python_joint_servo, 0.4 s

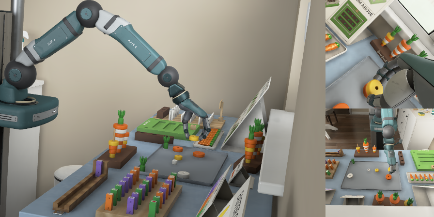R joints -7 39 90 14 0, 712 95 74, 1 0 -100, 99 12 1, 31, tips 15 24 124, 24 69 125, 6 69 125. Torso joints 487. Base. Camera 1016 -1806 515, -22 96 -18, 97 24 10
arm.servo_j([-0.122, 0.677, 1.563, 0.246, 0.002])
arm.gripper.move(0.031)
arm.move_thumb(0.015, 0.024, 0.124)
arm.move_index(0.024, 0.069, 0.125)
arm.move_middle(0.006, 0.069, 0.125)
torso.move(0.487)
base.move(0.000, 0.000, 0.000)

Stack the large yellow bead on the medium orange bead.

arm.servo_j([-0.051, 0.407, 1.927, 0.160, -0.005])
arm.gripper.move(0.016)
arm.move_thumb(0.016, 0.036, 0.121)
arm.move_index(0.023, 0.061, 0.123)
arm.move_middle(0.006, 0.064, 0.123)
